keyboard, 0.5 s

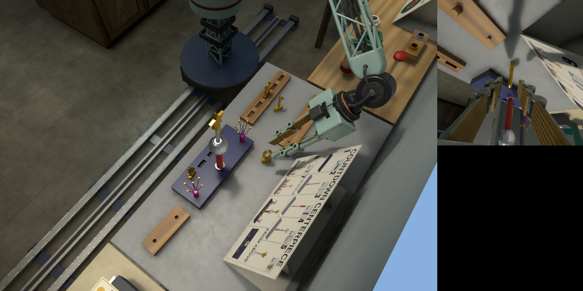R 155 976 532, -67 74 -8, 11 0 -99, 39. Base. Camera 1077, -3 87 48, 100 4 0

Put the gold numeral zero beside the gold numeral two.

> a22 f25 s3 x9
